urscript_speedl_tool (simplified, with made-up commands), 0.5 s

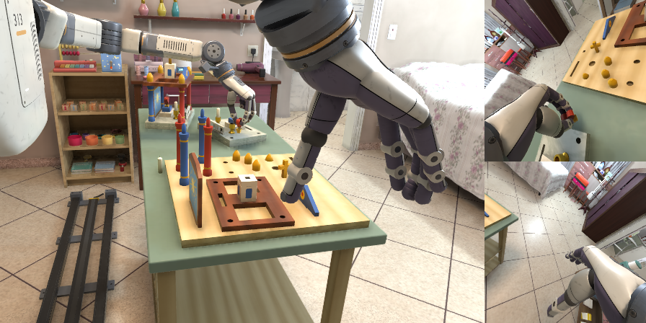R 109 152 325, 0 100 0, 97 0 26, 96, tips 15 -12 123, 21 106 124, 4 106 125, -13 107 122, -28 104 102. L 10 339 1178, 1 100 0, -94 1 34, 9, tips 15 -34 124, 23 -57 126, 6 -58 125, -10 -41 61, -21 -40 56. Base. Camera 439, 2 38 93, 100 -5 0

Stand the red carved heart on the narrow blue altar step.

right: speedl(in_tool([0.000, 0.000, 0.000, 0.00, 0.00, 0.00]), a=5)
right: rq_move(0)
right: set_thumb([0.000, 0.000, 0.000])
right: set_index([0.000, 0.000, 0.000])
right: set_middle([0.000, 0.000, 0.000])
right: set_ring([0.000, 0.000, 0.000])
right: set_little([0.000, 0.000, 0.000])
left: speedl(in_tool([-0.104, 0.046, -0.031, 0.00, 0.00, -0.69]), a=5)
left: rq_move(255)
left: set_thumb([0.000, 0.000, 0.000])
left: set_index([0.000, 0.000, 0.000])
left: set_middle([0.000, 0.000, 0.000])
left: set_ring([0.000, 0.000, 0.000])
left: set_little([0.000, 0.000, 0.000])
set_base([0.000, 0.000, 0.000])
